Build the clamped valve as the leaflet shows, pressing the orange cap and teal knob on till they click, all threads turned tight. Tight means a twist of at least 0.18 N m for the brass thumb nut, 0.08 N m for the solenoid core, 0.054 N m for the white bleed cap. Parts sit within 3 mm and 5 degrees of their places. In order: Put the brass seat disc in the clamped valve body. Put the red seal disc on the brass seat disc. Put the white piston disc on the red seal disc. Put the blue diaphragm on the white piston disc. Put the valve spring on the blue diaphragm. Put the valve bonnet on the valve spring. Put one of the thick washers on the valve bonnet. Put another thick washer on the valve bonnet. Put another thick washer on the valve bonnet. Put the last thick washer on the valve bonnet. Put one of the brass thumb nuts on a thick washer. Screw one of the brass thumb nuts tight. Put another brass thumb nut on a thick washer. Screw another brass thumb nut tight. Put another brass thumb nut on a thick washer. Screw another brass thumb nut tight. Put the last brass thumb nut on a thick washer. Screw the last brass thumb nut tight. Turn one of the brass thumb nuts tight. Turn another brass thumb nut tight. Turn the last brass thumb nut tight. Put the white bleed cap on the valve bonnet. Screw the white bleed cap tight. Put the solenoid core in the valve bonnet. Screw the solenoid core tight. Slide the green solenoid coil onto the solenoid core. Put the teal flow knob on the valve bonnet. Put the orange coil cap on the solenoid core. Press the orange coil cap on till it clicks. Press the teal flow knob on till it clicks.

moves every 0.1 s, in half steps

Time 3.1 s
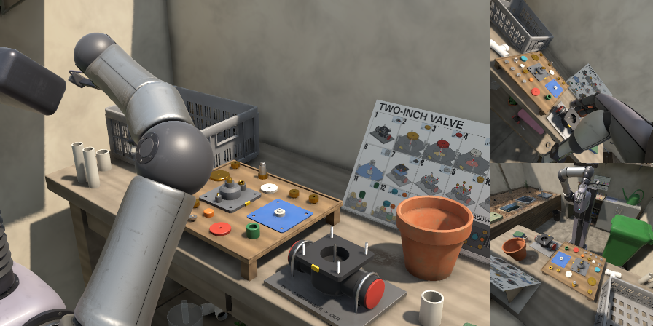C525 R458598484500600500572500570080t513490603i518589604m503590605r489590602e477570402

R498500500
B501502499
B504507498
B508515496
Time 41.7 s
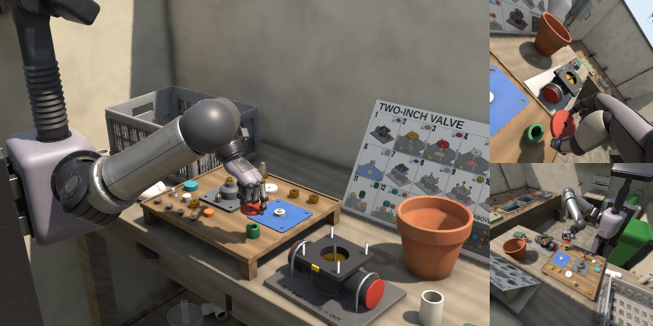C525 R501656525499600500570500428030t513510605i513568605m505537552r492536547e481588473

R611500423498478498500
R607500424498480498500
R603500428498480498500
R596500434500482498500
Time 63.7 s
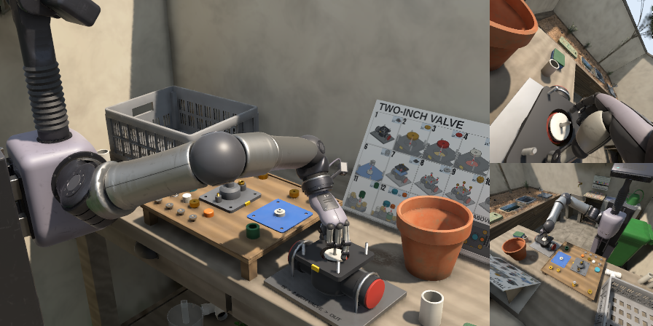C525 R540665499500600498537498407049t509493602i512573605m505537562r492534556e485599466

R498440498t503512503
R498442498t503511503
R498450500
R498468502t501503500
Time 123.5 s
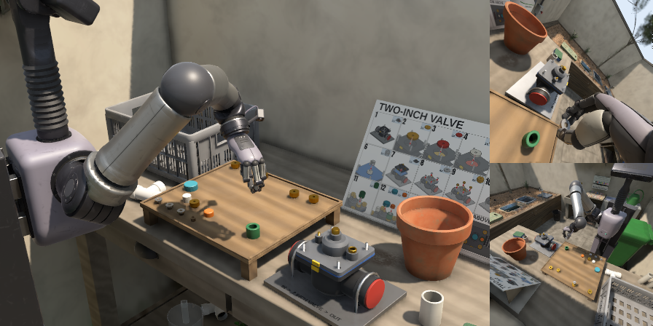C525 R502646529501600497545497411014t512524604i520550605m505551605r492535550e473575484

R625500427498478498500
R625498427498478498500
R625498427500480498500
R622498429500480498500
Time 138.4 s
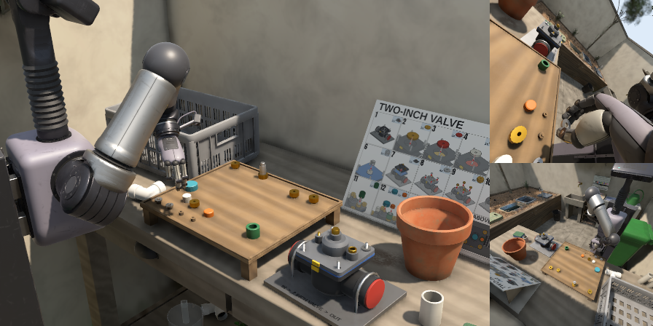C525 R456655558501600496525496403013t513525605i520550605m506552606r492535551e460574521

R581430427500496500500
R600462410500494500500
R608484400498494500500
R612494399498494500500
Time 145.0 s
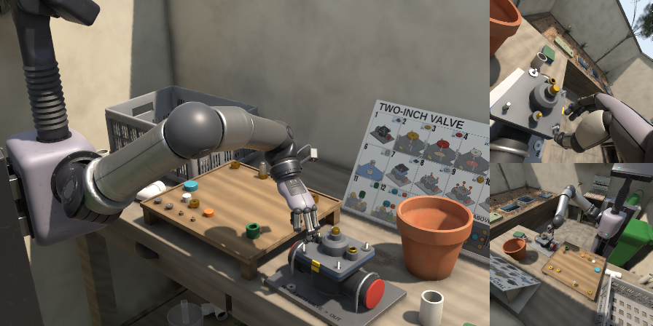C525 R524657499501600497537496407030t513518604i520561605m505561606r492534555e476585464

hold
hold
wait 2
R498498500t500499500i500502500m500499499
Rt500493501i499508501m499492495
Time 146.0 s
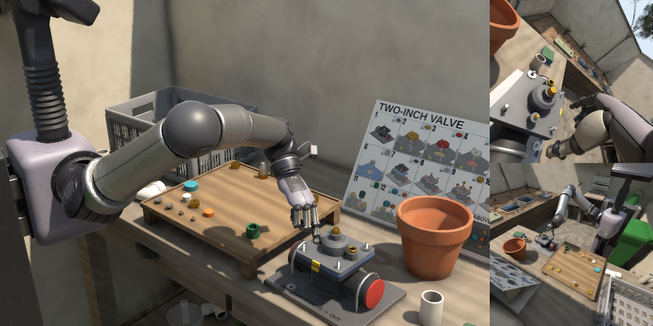C525 R524655499501600497537496407053t512496605i516585605m505537574r492534555e476585464

Rm501500489
Rm500500495
Ri500501500m500500497
hold
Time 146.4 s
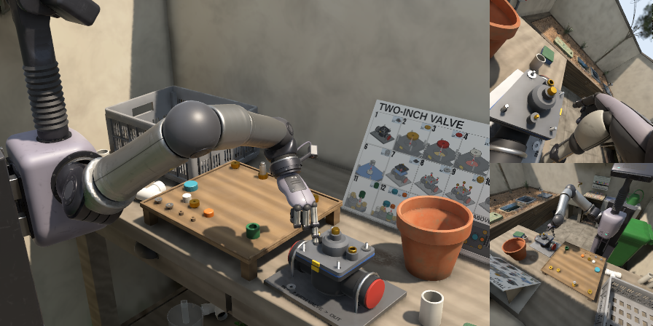C525 R524655499501600497537496407060t512490603i513589604m505537563r492534555e476585464

hold
R488500495502492496500t500501501i500498501
R479500489507484490500t500508501i499492501
R465502480511474485500t501511498i500489497
R455504475515468483500t500512494i500488491e458536401
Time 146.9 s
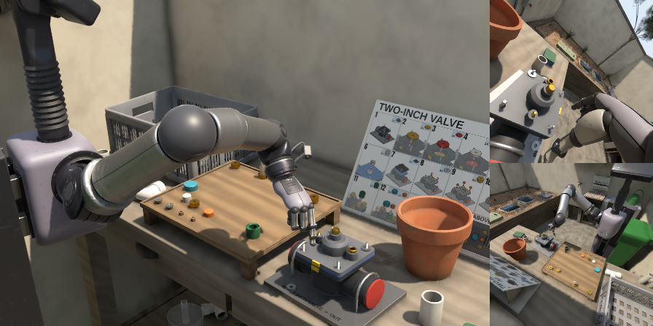C525 R522656497505600499542497409051t512495604i512581605m505537562r492534555e473586459

R453508477515468483500i500488487e462564392
R457514485513468485500i500491490e477612386
R463516488511470487500e491680391
R471532490511472485500t499496490i501491498e492734405
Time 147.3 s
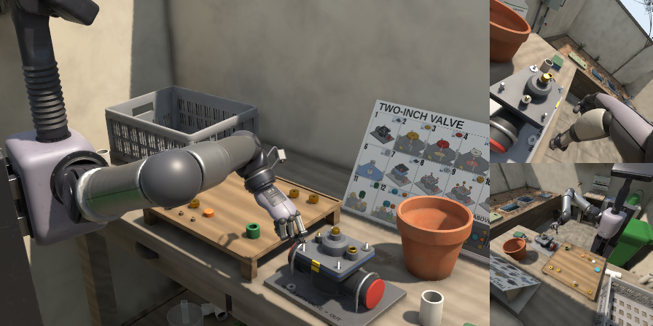C525 R516657494512599508557500418032t513508605i513568592m505537562r492534555e469600441

R475552490513474485500t500500488i501495500
R482570493511482487500t501509491i501495500e466698458
R492578500507488490500t501511494i501497500e471606478
R502576506t500510497i500497500e487530491
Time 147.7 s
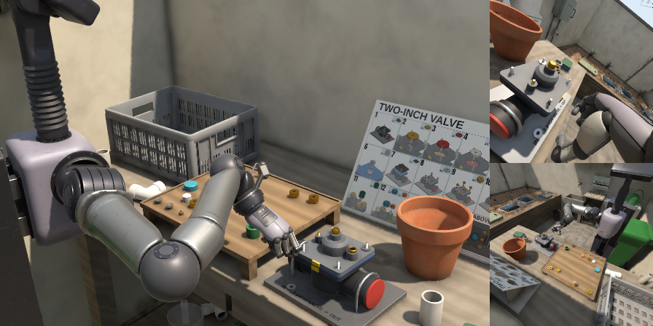C525 R513666493518597516567500426023t514513592i514561592m505537562r492534555e466632432

R507572510t499500499i500496499e504484500
R509564513t499496500i500499500
R509558511t500501500
R507548510
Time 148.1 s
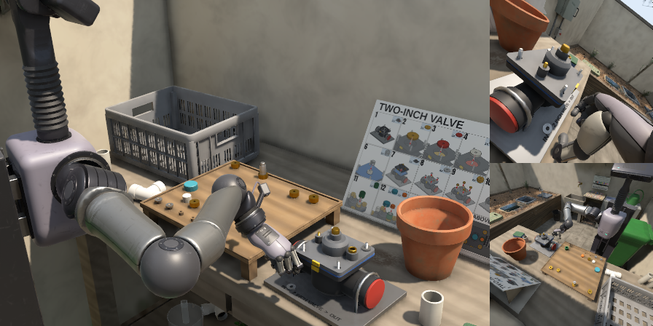C525 R515677495519597517568499427021t513514591i514559591m505537562r492534555e467628433

R508538508i500501500
R504530508t500500499i500499500
R504522506t501502500i500501500
hold
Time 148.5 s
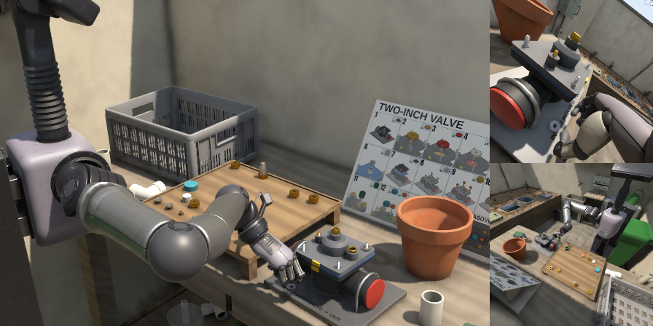C525 R516683496519597517568499427018t513517590i514559591m505537562r492534555e470623435

Ri500501500
Rt500501500
hold
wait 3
R502512504
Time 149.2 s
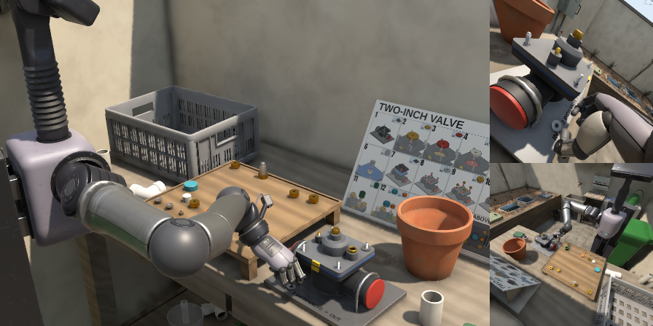C525 R516683496519597517568500427016t514519591i514560592m505537562r492534555e470622436

R506524508
R508532508
R508532508500500502500
R506528506
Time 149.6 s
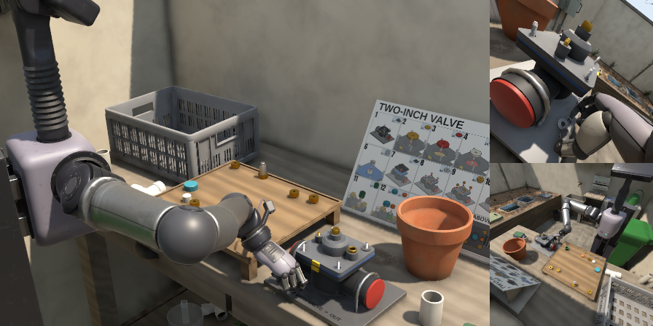C525 R517688497518597517568500427016t514519591i514560592m505537562r492534555e473619439

R504524506
R504518506
R502512504
hold
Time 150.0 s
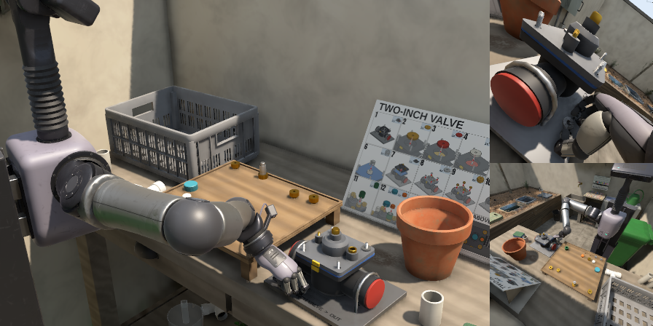C525 R518691497518597517568500427016t514519590i514560591m505537562r492534555e476616442

R498504502
hold
Rt500503500i500496500
Rt500504500
Ri500496500
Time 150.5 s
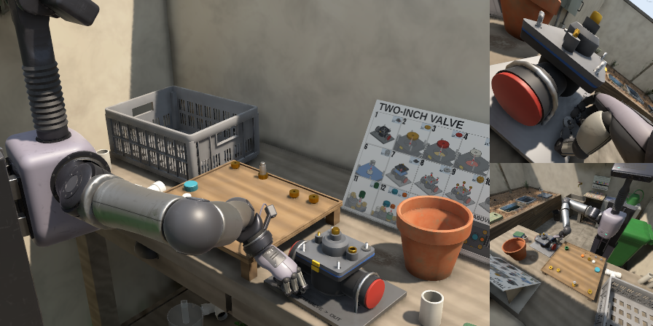C525 R517691497518597517568500427012t514522590i514557591m505536562r492534555e476616442

R500504500i500496501
Rt500502501i500496501
Rt500502501i500496501
Rt500503500i500495500
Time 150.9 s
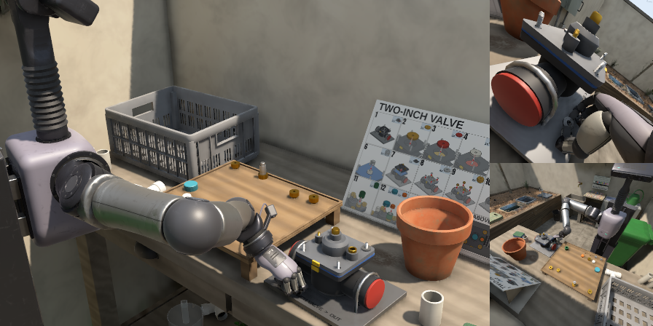C525 R518691497518597517568500427008t514524590i515553592m505536562r492534555e476616442

Rt500499500i500499500
Rt500501499i500498499m500500499r500500499
Rt500503499i500497498m500500498r500500498
Rm500500497
Ri501496499r500500498
Rm500500497r500500498
hold
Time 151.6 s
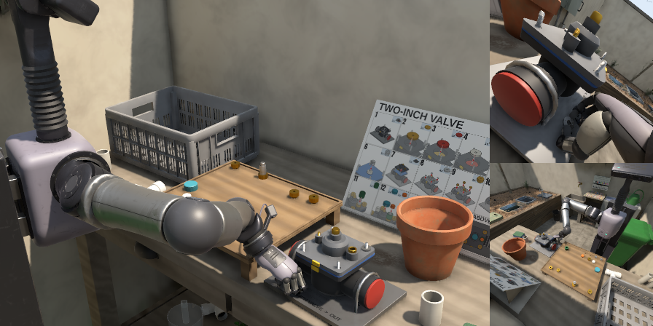C525 R518691497518597517568500427007t515525590i515552591m505536558r492534552e476616442

Rm500500498r500500498
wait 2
R498498500
R498492500
R496484498
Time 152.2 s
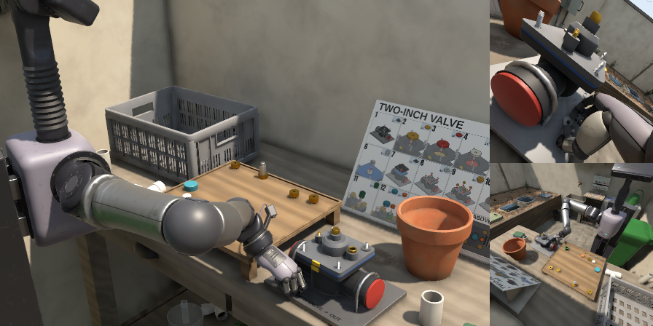C525 R518691497518597517568500427007t515525590i515552591m505536557r492534551e476617442

R494476498t500503499r500501499
R490464495m500501498
R488454493m500501499
R487438491
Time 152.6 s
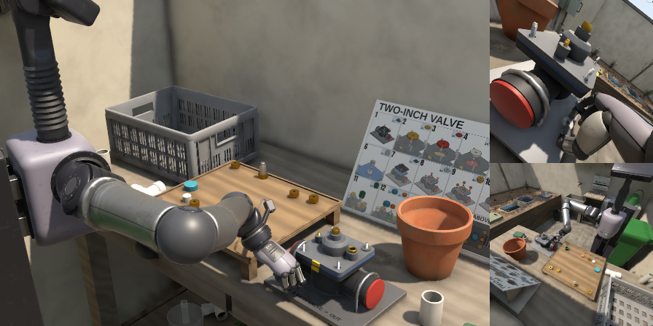C525 R517686496518597517568500427007t515524590i515552591m505537556r492535550e473619438

R485426489
R483412487i500497499e460572468
R481404485i500496499e465562476
R481400485t500504498r500500499e475536482
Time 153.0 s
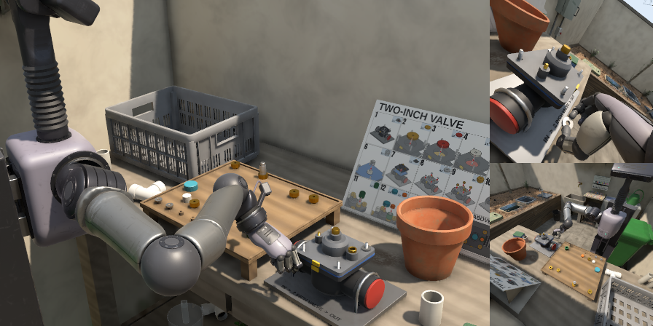C525 R514674494518597517568501427007t515525590i515552592m505537556r492535550e466629433

R485402487i501495498m500500499e487514491
R502416498t500505498i501494497m500500498r500501498e506480502
R525434512t500506498
R545460525t501504499i501496498m500500498
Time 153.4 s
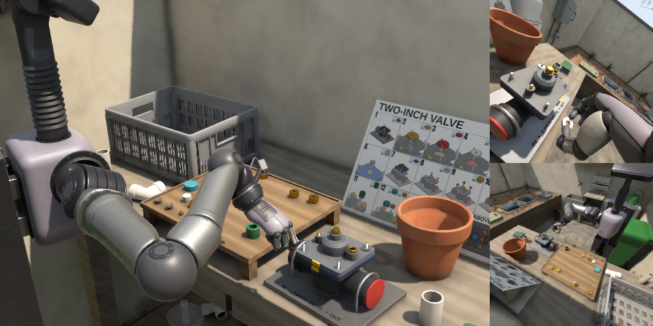C525 R514660493518597517568500427007t514525591i515552592m505537554r492536548e466629432

R552480531t501503499m501500500
R550498531m500500501r500499501
R542508527t500503499i500497499m500500502
R531518520
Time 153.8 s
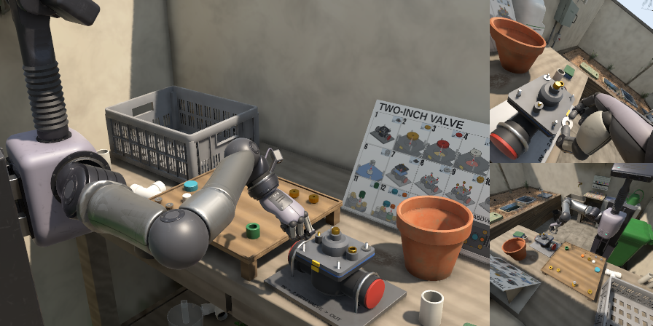C525 R521658497518597517568500426007t515524591i515552592m506537554r492535548e471618437

R517522511
R508522506
R502518502
R500512502
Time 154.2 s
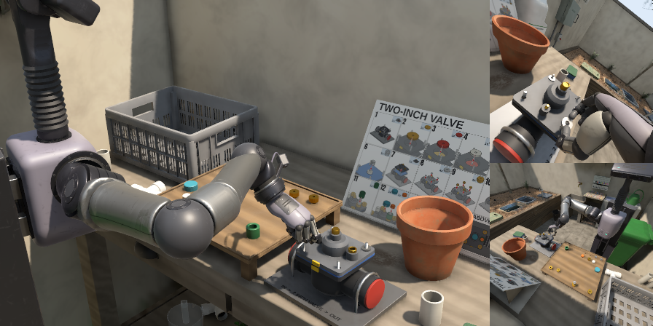C525 R524662499518597517568500427007t515524591i515551592m505537556r492535549e472615439

hold
hold
hold
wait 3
R498498500t500502499m500499501r500500501
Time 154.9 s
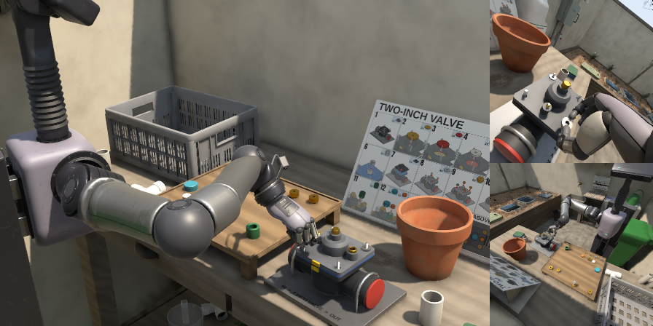C525 R524663499518597517568500427007t515524591i515551592m505537556r492535549e472616439

hold
R498500500
R498500500m500500501r500500501
R498502500
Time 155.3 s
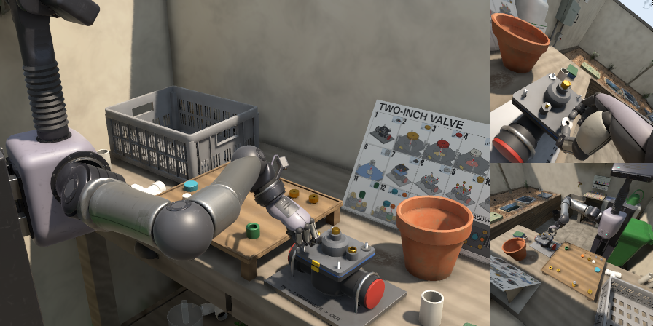C525 R524663498518597517568500427007t515524591i515551592m505537557r492535550e472616438

R498504500
R498506502
R498506502
hold
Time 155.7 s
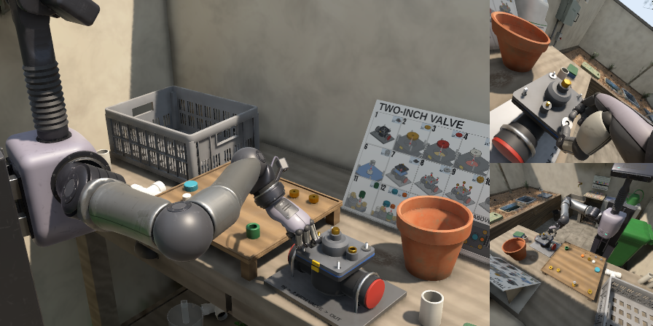C525 R524664498518597517568500427007t515524591i515551592m505537557r492535550e472616438

hold
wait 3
R500504502
R500508502
R500512502
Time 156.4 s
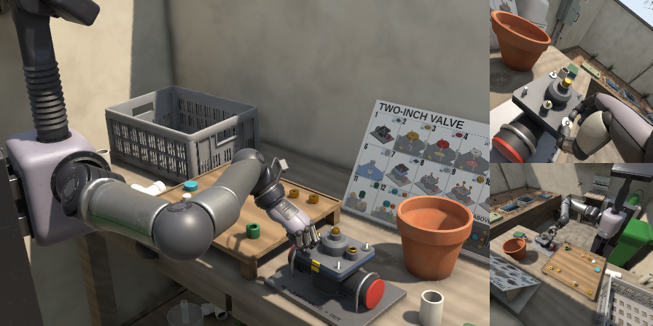C525 R524665498518597517568500427007t515524591i515551592m505537557r492535550e472616438

R498512502
hold
R498504502i501498499
Rt500501500i500499500
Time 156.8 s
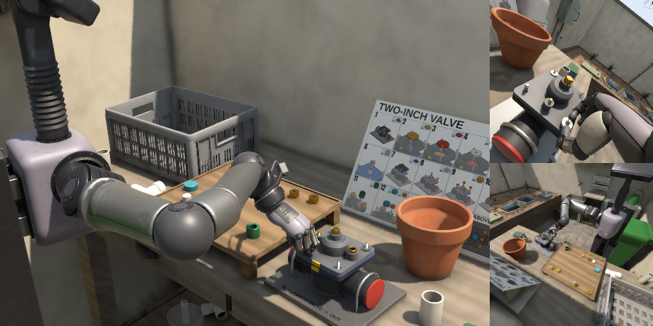C525 R524666498518597517568500427007t515524591i515551592m505537557r492535550e472617438

Rt500499500i500501500
Rt500497500i500502500
Rt499496500i499504500
Rt499495500i499507500m500500502r500499502
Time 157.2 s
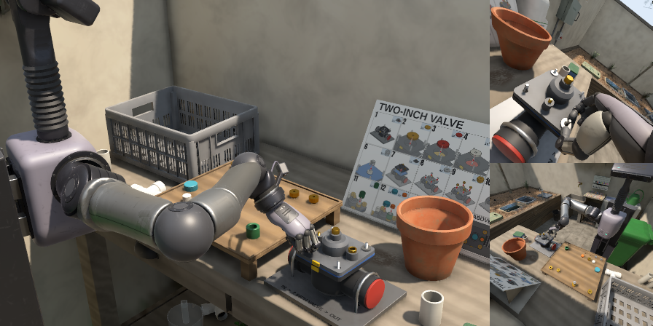C525 R524667498518597517568500427010t515522591i515553592m505537557r492535550e472617438

Rt499497500m500500504r500499504
Rm500500504
Rm500500503r500500503
R498492502
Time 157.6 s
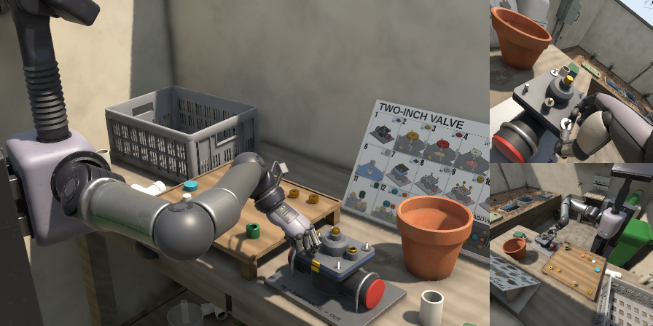C525 R524666498518597517568500427016t514519591i514559592m505537561r492534554e472617438

R498484502m500500501
R498472502
R498462502
R498448500
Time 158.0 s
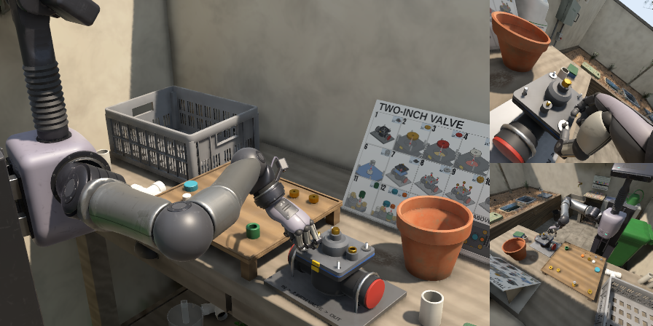C525 R524663498518597517568500427016t514519591i514559592m505536562r492534555e472616438

R500434500
R500422502
R498418502
R498428502
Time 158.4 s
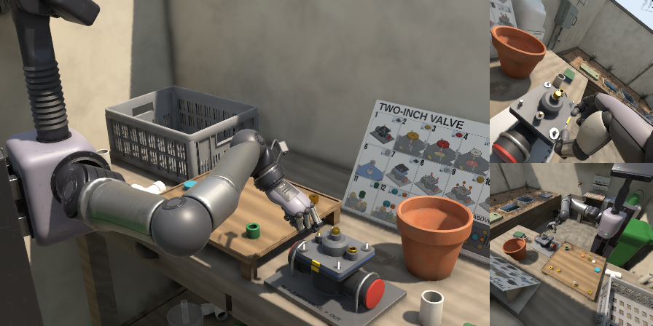C525 R524653498518597517568500427016t514519591i514559592m505536562r492534555e472614438

R498442502
R498462502
hold
hold
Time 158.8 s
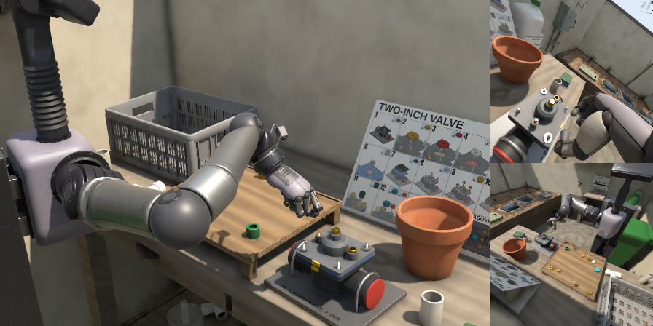C525 R524645498518597517568500427016t514519591i514559592m505536562r492534555e471611439

hold
hold
hold
Rt501498503i500503504m500500504
Rt501491510i501513511m499503519
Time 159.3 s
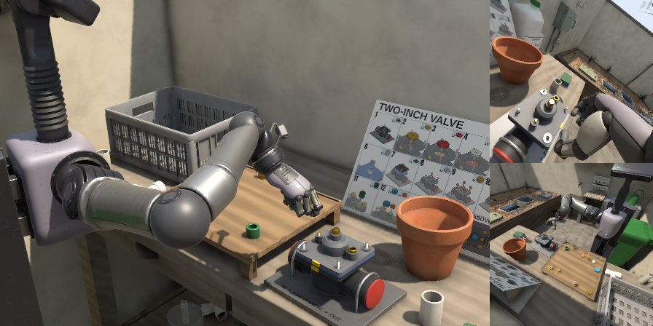C525 R524645498518597517568500427016t514519591i514560593m505536563r492534555e471611439

Rt500479513i502523512m499522536
Rt499475509i505524507m500544537
Rt499480503i505516501m501548523
Rt499490500i504507500m501532507
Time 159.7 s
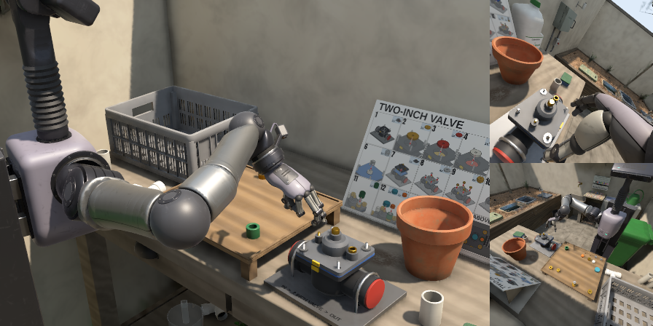C525 R524645498518597517568500427078t513493604i519587604m505580605r492534555e471611439

Rt499495499i502503500m501516500
hold
hold
hold
hold
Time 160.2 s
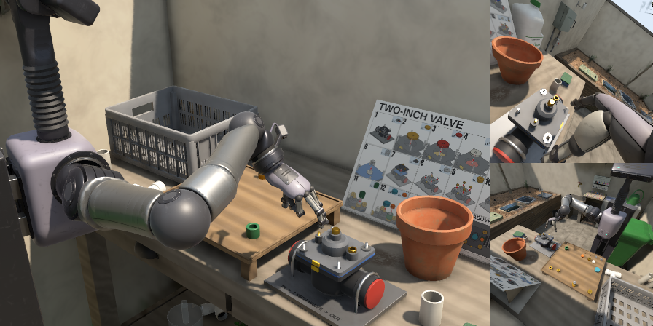C525 R524645498518597517568500427080t513490603i520589604m506589605r492534555e471611439

R485498515498496500500t500501500i500499500m500499500
R468498530498490500500t500503501i500497501m500497500e507494510
R445498551496484500500t500503501
R428500566494478502500t500505501i500498500m500495500
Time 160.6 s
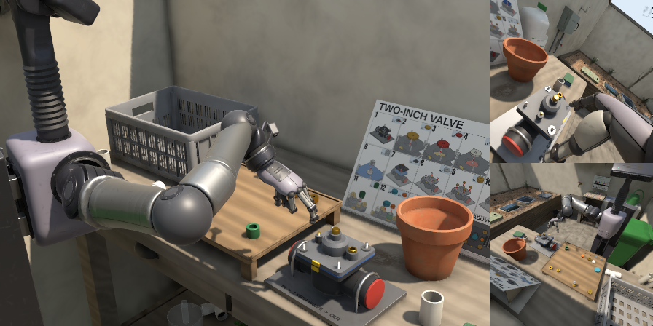C525 R519645503517597516572499430080t512492604i520585606m506586605r492534555e472610440

R413500581492474502500t500507502i500501500m500498501
R402500590490472503500t500508502i500501500m500498501r500500498
R396500596490470503500t500504500i500500499m500495500r500500501
R392498600490468503500i500495499m500496499r500500501
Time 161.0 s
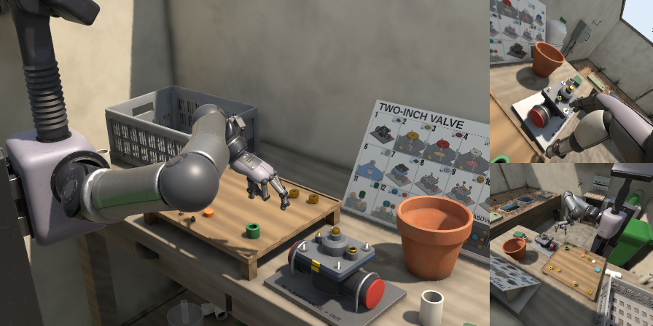C525 R504645516514598514581497442070t513500605i519583606m505582605r492534555e475600447

R390500600490468503500t500500499i500492500m500496500
R390500600490466503500t500502499i501495499m500495500
R390500600490468505500t500504500i501496500m500495500
R390500600490466505500t500504500i500496500m500495500
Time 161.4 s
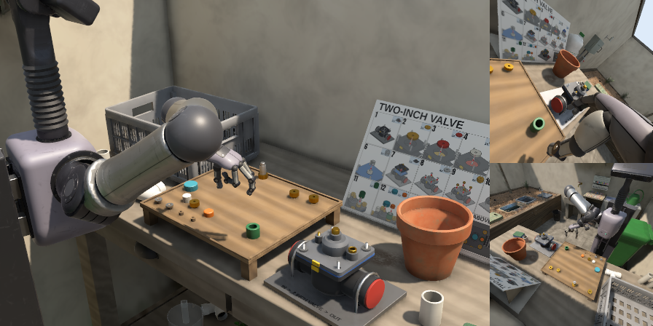C525 R487645531510599510590495457061t513502605i520575605m505576605r492534556e477587463

R390500600490468505500t500505500i500495500m500495500e496440628
R390500600490468503500m500495500
R392500600492468504500t500504500i500496500m500495500
R392500600492468504500t500505500i500495500m500495500
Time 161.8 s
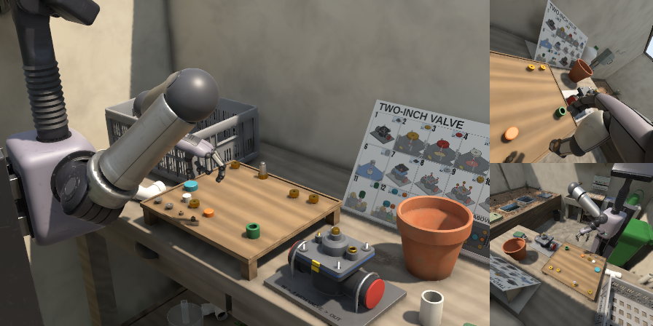C525 R471645546508600506596494473051t513507605i520570605m505570605r492534556e475577484

R396500596492468504500i500495500m500495500
R400500590492470504500t500508500i500495500m500495500
R409506583492472504500t500504500i500495500m500495500
R417514575492474504500t500504500i500495500m500495500
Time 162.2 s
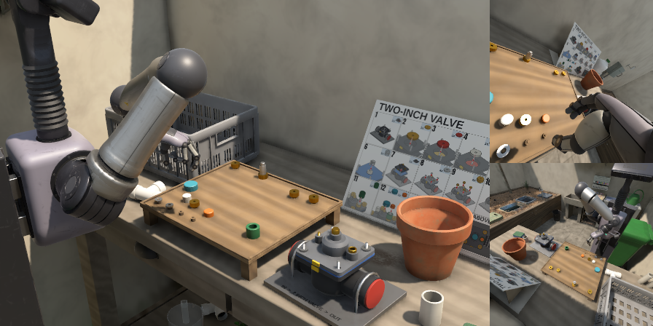C525 R455646559506600502599495489038t513513605i520564605m505564605r492534556e469573502

R430532562494478504500t500504500i500496500m500496500
R445548551496484504500t500504500m500497500
R464560532498490502500t500501500m500499500
R479564519t500504499i500497499m500497499r500500498
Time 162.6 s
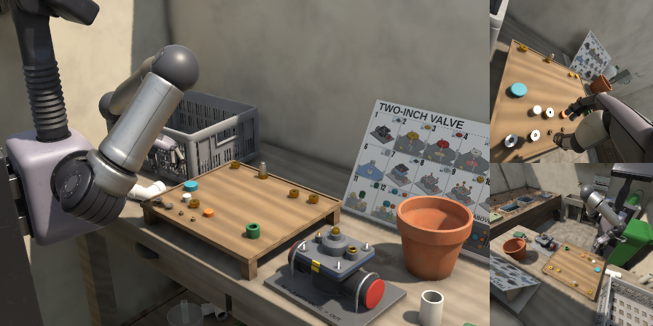C525 R447651567504600500600496497032t513516605i520561605m505561605r492534556e465575516

R490562507t500502500i500499500m500499500r500499500
R496556502t500504500i500498500m500498500r500500499
R498548500t500500501i500501500m500501500r500500501
R500540500t500499500i500501500m500501500
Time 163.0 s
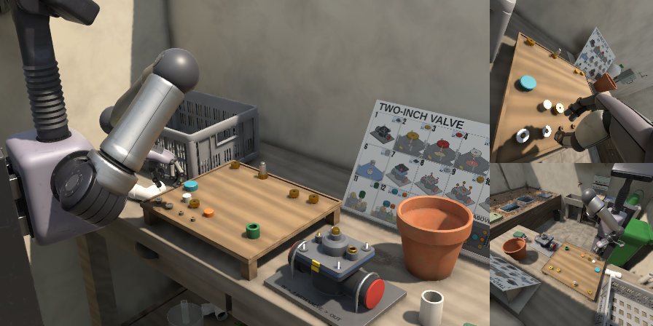C525 R446661567504600500600496498027t513519605i520559605m505559605r492534555e464578522

R500532500t500499500
R500522500
R500512500
hold
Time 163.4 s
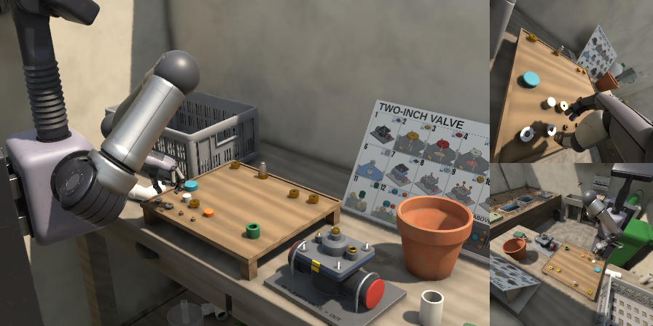C525 R446665567504600500600496498029t513518605i520560605m505560605r492534556e464579524

hold
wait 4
R500502500
hold
hold
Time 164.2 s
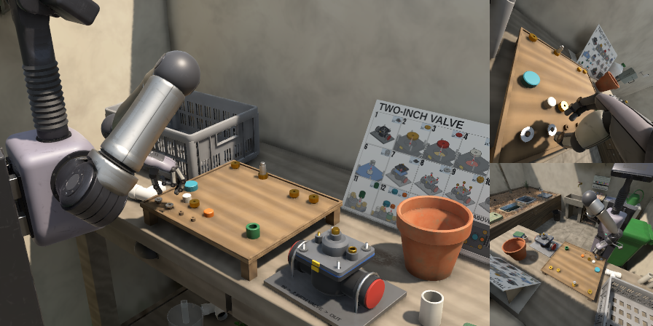C525 R447665567504600500600496498029t513518605i520560605m505560605r492534556e464579524

hold
hold
R498510500
R498520500
R498530500
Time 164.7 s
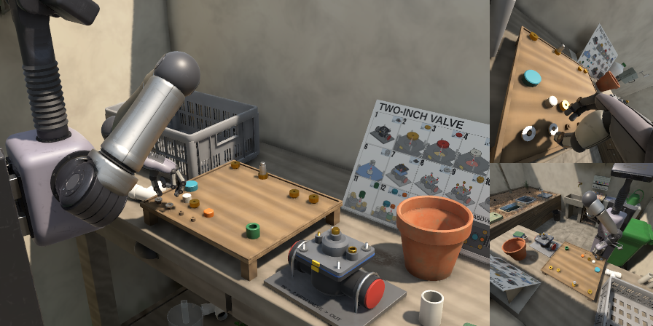C525 R446667567504600500600496498029t513518605i520560605m505560605r492534556e464580525

R498534500
R498532500
R498530500
R498524500
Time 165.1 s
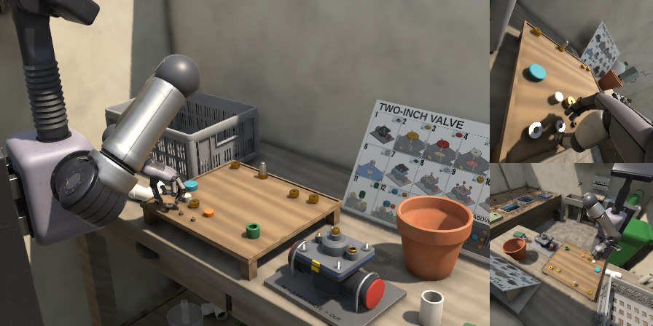C525 R446672567504600500600496498029t513518605i520560605m505560605r492534556e464582528

R500520500
R500516500
R500512500
hold
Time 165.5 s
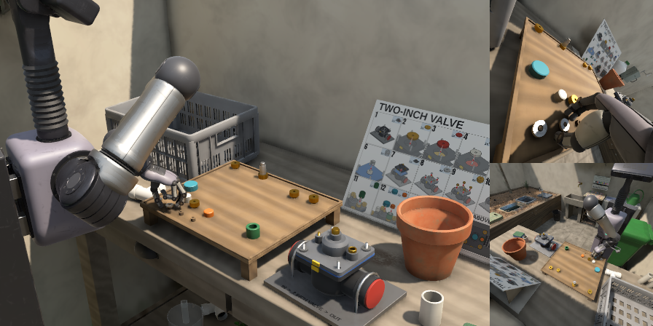C525 R446675567504600500600496498029t513518605i520560605m505560605r492534556e463584530

hold
hold
Rt500505500i500496500m500496500
hold
Rt500505500i500495500m500496500
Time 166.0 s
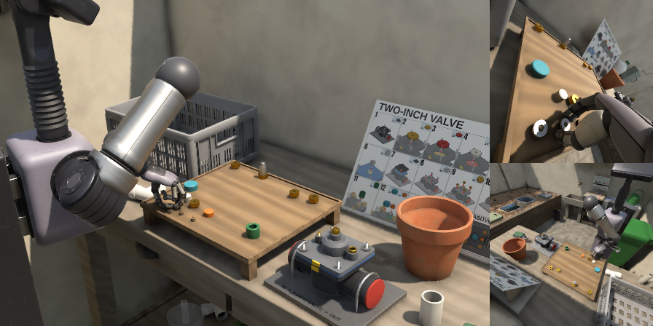C525 R446675567504600500600496498022t513522605i520557605m505557605r492534556e463584530

Rt500505500i500495500m500496500
Rt500504500i500495500m500496500
Rt500504500i500495500m500496500
Rt499500500i500495500m500495500
